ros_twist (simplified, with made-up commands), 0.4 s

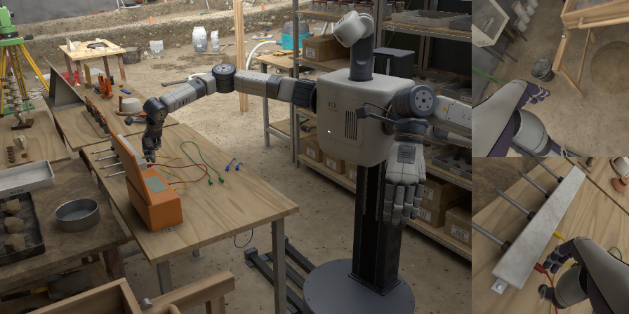R 548 -603 876, 10 22 -97, -15 -96 -23, 25, tips 15 27 124, 24 67 126, 6 67 125, -10 40 65, -22 40 59. L 482 414 1073, -8 -14 -99, -83 -53 15, 96, tips 15 12 123, 21 -106 124, 4 -106 125, -13 -107 122, -28 -104 102. Base. Camera 1257 889 1600, -55 -73 -42, -78 63 -7

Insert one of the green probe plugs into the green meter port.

right_twist: {linear: {x: -0.089, y: 0.149, z: 0.041}, angular: {x: -0.16, y: 0.00, z: 0.86}}
right_gripper: {position: 0.026}
right_thumb: {thumb_x: 0.000, thumb_y: 0.000, thumb_z: 0.000}
right_index: {index_x: 0.000, index_y: 0.000, index_z: 0.000}
right_middle: {middle_x: 0.000, middle_y: 0.000, middle_z: 0.000}
right_ring: {ring_x: 0.000, ring_y: 0.000, ring_z: 0.000}
right_little: {little_x: 0.001, little_y: -0.003, little_z: 0.005}
left_twist: {linear: {x: 0.000, y: 0.000, z: 0.000}, angular: {x: 0.00, y: 0.00, z: 0.00}}
left_gripper: {position: 0.096}
left_thumb: {thumb_x: 0.000, thumb_y: 0.000, thumb_z: 0.000}
left_index: {index_x: 0.000, index_y: 0.000, index_z: 0.000}
left_middle: {middle_x: 0.000, middle_y: 0.000, middle_z: 0.000}
left_ring: {ring_x: 0.000, ring_y: 0.000, ring_z: 0.000}
left_little: {little_x: 0.000, little_y: 0.000, little_z: 0.000}
cmd_vel: {linear: {x: 0.000, y: 0.000}, angular: {z: 0.000}}
